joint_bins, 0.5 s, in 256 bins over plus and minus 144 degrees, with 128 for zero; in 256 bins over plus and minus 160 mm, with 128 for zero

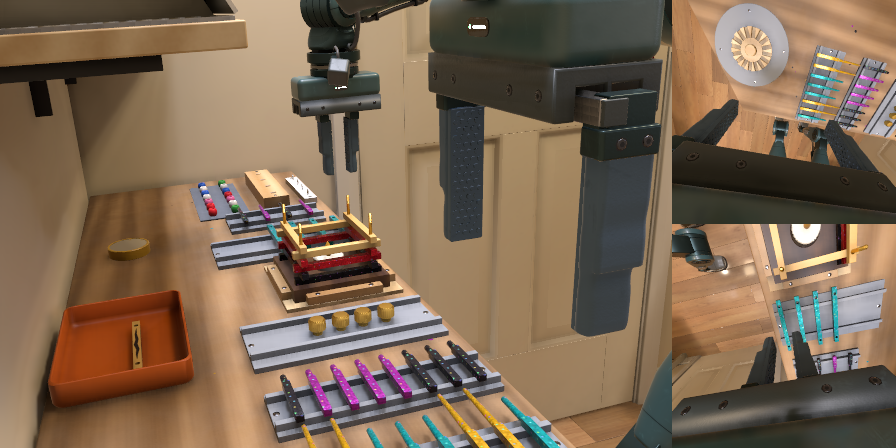R joints 108 67 -116 97 -84 80 -63, 453 -383 110, 0 1 -100, 100 2 0, 22. L joints 111 36 -110 81 -72 86 -138, 532 207 202, 0 0 -100, 0 -100 0, 110. Torso joints 366. Base. Camera 695 470 322, -25 -91 -32, -96 28 -6

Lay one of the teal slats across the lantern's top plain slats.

123 127 124 126 126 120 126 50 128 128 128 128 128 128 128 255 128 128 128 128
